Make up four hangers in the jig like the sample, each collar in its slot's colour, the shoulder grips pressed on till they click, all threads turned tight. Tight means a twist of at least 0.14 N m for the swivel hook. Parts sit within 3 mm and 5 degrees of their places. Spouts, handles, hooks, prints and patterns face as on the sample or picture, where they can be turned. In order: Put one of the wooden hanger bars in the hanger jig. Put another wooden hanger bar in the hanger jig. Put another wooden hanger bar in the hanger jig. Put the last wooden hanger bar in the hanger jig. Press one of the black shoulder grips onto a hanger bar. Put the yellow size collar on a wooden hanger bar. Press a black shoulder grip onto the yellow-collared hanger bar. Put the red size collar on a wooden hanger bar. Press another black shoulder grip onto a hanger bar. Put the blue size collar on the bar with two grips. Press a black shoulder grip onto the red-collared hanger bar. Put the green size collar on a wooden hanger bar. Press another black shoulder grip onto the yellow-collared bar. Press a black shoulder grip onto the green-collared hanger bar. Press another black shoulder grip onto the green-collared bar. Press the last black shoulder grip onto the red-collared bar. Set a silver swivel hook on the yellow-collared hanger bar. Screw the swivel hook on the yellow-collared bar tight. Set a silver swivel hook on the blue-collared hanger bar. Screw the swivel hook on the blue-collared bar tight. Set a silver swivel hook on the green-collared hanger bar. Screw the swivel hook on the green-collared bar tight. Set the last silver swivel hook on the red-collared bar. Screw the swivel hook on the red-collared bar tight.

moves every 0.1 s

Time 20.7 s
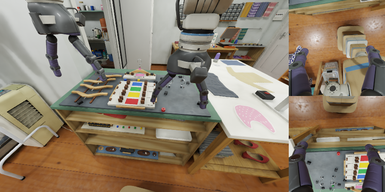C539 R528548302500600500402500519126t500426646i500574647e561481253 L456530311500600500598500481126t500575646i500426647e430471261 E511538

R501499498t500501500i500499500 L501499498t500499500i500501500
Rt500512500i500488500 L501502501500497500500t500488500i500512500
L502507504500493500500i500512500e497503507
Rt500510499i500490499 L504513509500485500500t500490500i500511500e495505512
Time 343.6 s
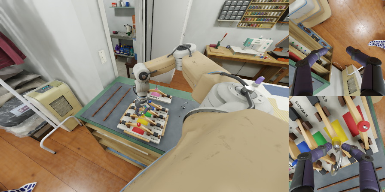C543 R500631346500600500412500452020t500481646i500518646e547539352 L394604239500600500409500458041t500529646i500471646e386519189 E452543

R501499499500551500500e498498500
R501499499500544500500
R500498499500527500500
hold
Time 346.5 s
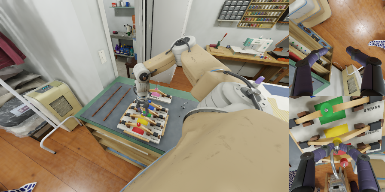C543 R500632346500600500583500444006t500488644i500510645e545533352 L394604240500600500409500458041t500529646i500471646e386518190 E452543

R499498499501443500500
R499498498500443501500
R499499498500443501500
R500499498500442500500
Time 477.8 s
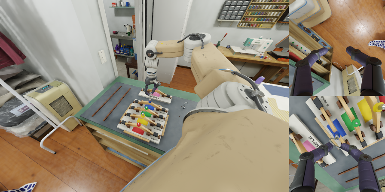C543 R514615380500600500413500451016t500484646i500516647e556529351 L394604239500600500409500458041t500529646i500471646e386518189 E452543

R500499498500525500500i500497499
R500499499500525500500
R501500498500522500500t500504499i500495499
R501500498500518500500t500508497i500490496
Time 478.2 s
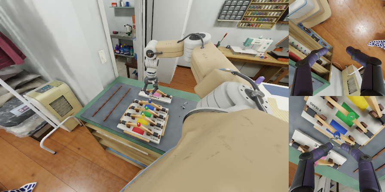C543 R514615380500600500401500483017t500483646i500516647e556529351 L394604239500600500409500458041t500529646i500471646e386518189 E452543

R500500498500510500500t500511496i500484494
R500500499500505500500t500511496
Rt500512495i500483493
hold
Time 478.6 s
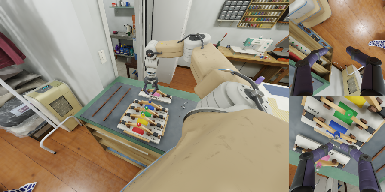C543 R514615380500600500400500492014t500485646i500515646e556530351 L394604239500600500409500458041t500529646i500471646e386518189 E452543

R501499498t500509497i500488496
R501498498t500503499i500496499
R500496498t500499500i500501500e497496500
R500491498t500496500i500503500e497491499
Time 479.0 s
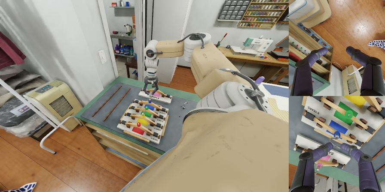C543 R514615380500600500400500492017t500483646i500517647e556529351 L394604239500600500409500458041t500529646i500471646e386519189 E452543

R500488498t500495500i500504500e497491499
R501490498t500496500
Ri500503500
Rt500499500
hold
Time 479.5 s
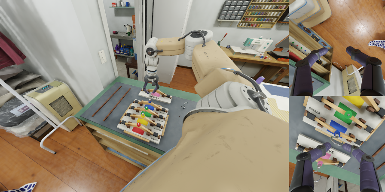C543 R514612380500600500400500493026t500478646i500521647e556527351 L394604239500600500409500458041t500529646i500471646e386518189 E452543

R500498498i500501500
R500495495500499500500
R503494491500496500500
R517504480500486500500
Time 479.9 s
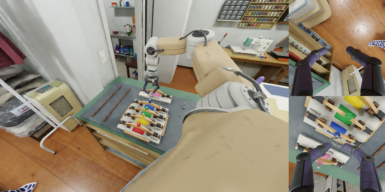C543 R515611378500600500401500488026t500478646i500521647e557526351 L394604239500600500409500458041t500529646i500471646e387518189 E452543

R534516470500475500500
R549519470500468500500
R558516477500464500500
R561513485500463500500
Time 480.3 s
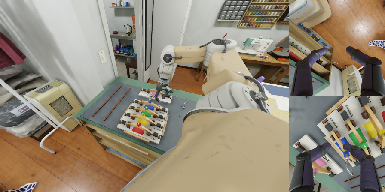C543 R536619368500600501417500444027t500478646i500521647e577533346 L394604239500600500409500458041t500529646i500471646e386518189 E452543

R559511490499464500500
R543507494499473500500
R529504497500482499500
R519501500501488499500
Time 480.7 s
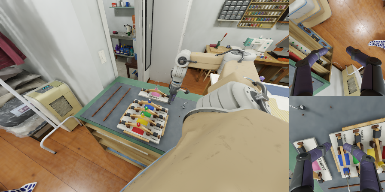C543 R552623366499600500441500420027t500478646i500521647e592540337 L394604239500600500409500458041t500529646i500471646e386519189 E452543

R518500500500489499500e509502494
R519501499500489499500e509500494
R518501499501490500500e508497493 Le501500502
R521502500501488500500e511497492
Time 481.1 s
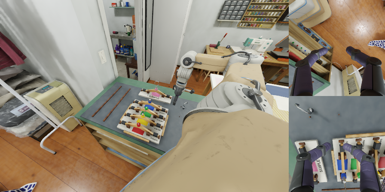C543 R560624367500600500454500411027t500478646i500521647e597541334 L394604239500600500409500458041t500529646i500471646e386518189 E452543

R537505503500479500500e514496487
R551507508500469500500e515492485 Le501499502
R556510515500465500500e508489490
R551511522501466499500
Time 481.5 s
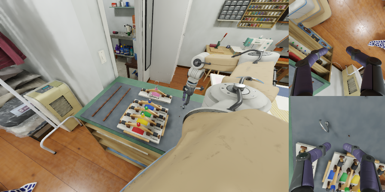C543 R579627372499600499494499400027t500478646i500521647e602538328 L394604240500600500409500458041t500529646i500471646e386518190 E452543

R534509523501475499500
R516506519501486499500
R504503511
hold
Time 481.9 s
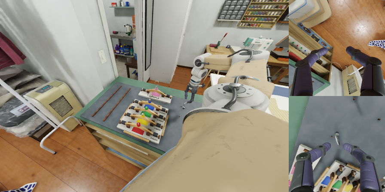C543 R586630379500600499512499401027t500478646i500521647e599538331 L394604239500600500409500458041t500529646i500471646e386518189 E452543

R500498498501500500500
hold
hold
hold
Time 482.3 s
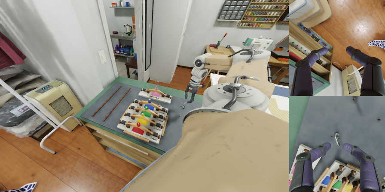C543 R586630379500600500512500401027t500478646i500521647e599538331 L394604239500600500409500458041t500529646i500471646e386518189 E452543

hold
R500499499
hold
R500499498
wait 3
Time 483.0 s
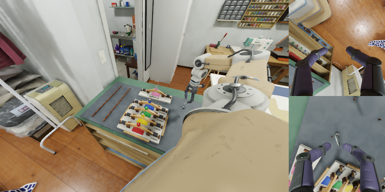C543 R586630379500600500512500401027t500478646i500521647e599538331 L394604239500600500409500458041t500529646i500471646e386518189 E452543

R500505498
R500514498
R499526498
R499535498
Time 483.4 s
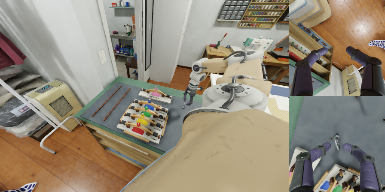C543 R586639378500600500512500401027t500478646i500521647e597539333 L394604240500600500409500458041t500529646i500471646e386518189 E452543

R500538498
R500536498
R500525498
R501513498
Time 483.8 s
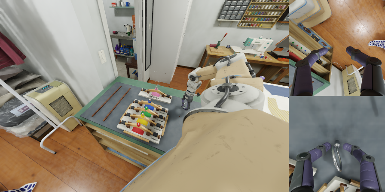C543 R586652378500600500512500401027t500478646i500521647e592544337 L394604239500600500409500458041t500529646i500471646e386518189 E452543

R501504498
R500500498
hold
R500498499
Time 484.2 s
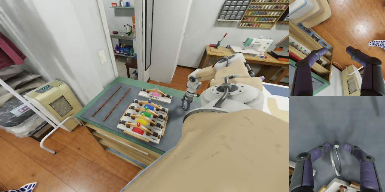C543 R586653378500600500512500401027t500478646i500522647e592544338 L394604239500600500409500458041t500529646i500471646e386518189 E452543

Rt500505500i500495500
R500499499
Rt500505500i500495500
R500499498t500505500i500495500
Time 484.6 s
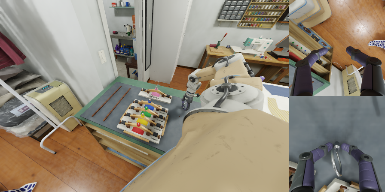C543 R586653378500600500512500401016t500484646i500517647e591544338 L394604239500600500409500458041t500529646i500471646e386518189 E452543

Rt500505500i500495500
Rt500505500i500495500
Rt500501499i500498499
Rt500504498i500492497
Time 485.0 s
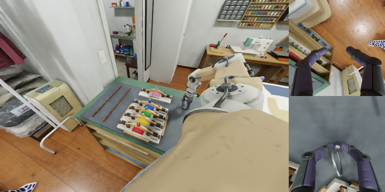C543 R586653378500600500512500401010t500487646i500514647e591544338 L394604239500600500409500458041t500529646i500471646e386518189 E452543

R500499499t500508496i500487494
Rt500511495i500484493
R500497499
R500491498t500510496
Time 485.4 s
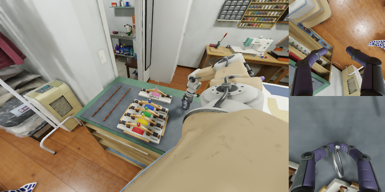C543 R586653378500600500512500401008t500488645i500512646e591545338 L394604239500600500409500458041t500529646i500471646e386518189 E452543

R498483498500500502500
R486472495502499508500
R472464492505497515500
R461462490505495516500
